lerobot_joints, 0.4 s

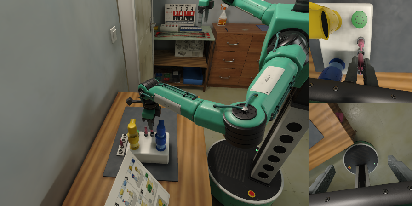R joints 103 29 -75 106 -72 107 -99, 495 -80 475, 0 0 -100, 0 -100 0, 110. L joints 46 77 -56 99 80 -82 34, 511 529 154, 0 -1 -100, 25 -97 1, 12. Torso joints 725. Base. Camera 197 1049 764, 39 -68 -62, -88 -48 -2
{"right_j1.pos": 103.5, "right_j2.pos": 29.1, "right_j3.pos": -75.3, "right_j4.pos": 106.3, "right_j5.pos": -72.2, "right_j6.pos": 106.6, "right_j7.pos": -98.7, "right_grip.pos": 100, "left_j1.pos": 45.9, "left_j2.pos": 76.5, "left_j3.pos": -55.9, "left_j4.pos": 98.6, "left_j5.pos": 79.7, "left_j6.pos": -82.1, "left_j7.pos": 34.1, "left_grip.pos": 11, "t1.pos": 725.5, "forward.pos": 0.0, "left.pos": 0.0, "turn_left.pos": 0.0}

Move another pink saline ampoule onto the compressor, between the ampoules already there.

{"right_j1.pos": 103.5, "right_j2.pos": 29.1, "right_j3.pos": -75.3, "right_j4.pos": 106.2, "right_j5.pos": -72.2, "right_j6.pos": 106.6, "right_j7.pos": -98.7, "right_grip.pos": 100, "left_j1.pos": 45.4, "left_j2.pos": 76.2, "left_j3.pos": -56.2, "left_j4.pos": 98.3, "left_j5.pos": 79.3, "left_j6.pos": -81.5, "left_j7.pos": 34.2, "left_grip.pos": 8, "t1.pos": 725.4, "forward.pos": 0.0, "left.pos": 0.0, "turn_left.pos": 0.0}
